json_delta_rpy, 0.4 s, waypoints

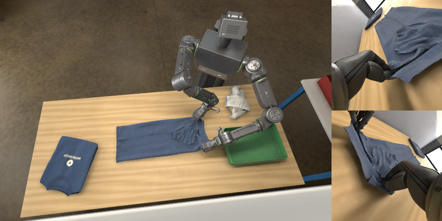R 371 37 57, 0 1 -100, 89 -46 0, 0, tips 12 38 103, 14 52 104, 3 50 104, -10 48 102, -23 48 92. L 543 147 58, 0 0 -100, -60 80 0, 0, tips 13 -35 103, 18 -43 106, 3 -43 105, -11 -38 103, -23 -40 92. Base. Camera 971 43 1320, -40 -18 -90, -42 91 1

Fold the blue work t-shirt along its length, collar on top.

{"right": {"position": {"x": 16.2, "y": -28.2, "z": 45.3}, "rotation": {"roll": -0.1, "pitch": 0.1, "yaw": 2.9}, "thumb": {"thumb_x": 6.1, "thumb_y": 32.7, "thumb_z": -22.3}, "index": {"index_x": 2.3, "index_y": -18.8, "index_z": -7.6}, "middle": {"middle_x": 0.9, "middle_y": -9.7, "middle_z": -3.7}, "ring": {"ring_x": 0.1, "ring_y": -0.6, "ring_z": -0.3}, "little": {"little_x": 0.1, "little_y": 0.1, "little_z": 0.0}}, "left": {"position": {"x": 16.8, "y": -27.5, "z": 44.7}, "rotation": {"roll": 0.0, "pitch": 0.2, "yaw": 2.1}, "thumb": {"thumb_x": 4.9, "thumb_y": -33.0, "thumb_z": -20.9}, "index": {"index_x": -2.2, "index_y": 22.8, "index_z": -12.3}, "middle": {"middle_x": 1.7, "middle_y": 8.6, "middle_z": -5.8}, "ring": {"ring_x": 0.0, "ring_y": 0.1, "ring_z": 0.0}, "little": {"little_x": -0.8, "little_y": -0.7, "little_z": -0.1}}, "base": {"forward": 0.0, "left": 0.1, "turn_left": 0.0}}
